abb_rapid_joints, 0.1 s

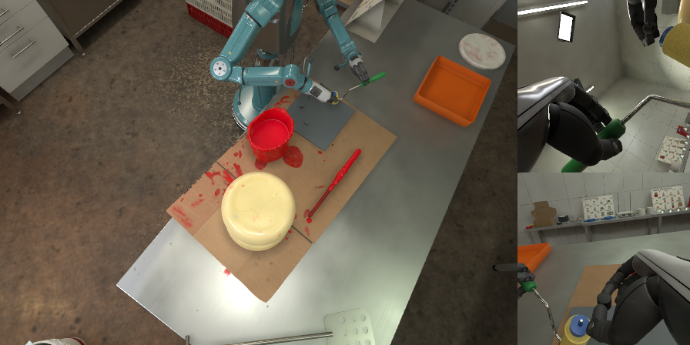R joints -32 45 30 132 49 -41 64, 404 -362 145, 47 59 -65, 82 -57 7, 5, tips 17 32 106, 18 60 108, 7 44 67. L joints 39 -12 -53 54 -5 25 -2, 524 -235 136, 70 -66 -26, 15 50 -85, 16, tips 15 -29 124, 21 -59 125, 4 -60 125. Torso joints 369. Base. Camera 336 -1195 1160, -9 35 -93, 94 35 4
T_ROB_R: MoveAbsJ [-31.9,44.8,30.3,132.3,49.0,-41.0,64.4], vmax, fine, tool0;
T_ROB_R: g_MoveTo 5.3;
T_ROB_R: Set_thumb [17.4,31.8,105.8];
T_ROB_R: Set_index [18.1,60.1,107.7];
T_ROB_R: Set_middle [6.7,44.1,67.0];
T_ROB_L: MoveAbsJ [38.7,-11.8,-53.2,54.3,-5.0,25.3,-1.9], vmax, fine, tool0;
T_ROB_L: g_MoveTo 15.9;
T_ROB_L: Set_thumb [15.4,-28.7,124.0];
T_ROB_L: Set_index [20.6,-59.3,124.8];
T_ROB_L: Set_middle [3.8,-59.8,125.1];
Set_torso [369.3];
Set_base [0.0,0.0,0.0];

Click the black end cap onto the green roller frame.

T_ROB_R: MoveAbsJ [-31.1,38.3,29.0,131.5,52.4,-36.4,67.4], vmax, fine, tool0;
T_ROB_R: g_MoveTo 3.7;
T_ROB_R: Set_thumb [18.4,31.8,105.8];
T_ROB_R: Set_index [18.3,57.4,106.0];
T_ROB_R: Set_middle [6.7,43.7,67.1];
T_ROB_L: g_MoveTo 1.1;
T_ROB_L: Set_thumb [16.5,-50.6,117.0];
T_ROB_L: Set_index [20.1,-45.4,119.9];
T_ROB_L: Set_middle [4.3,-53.4,122.4];
Set_base [-0.1,0.0,0.0];
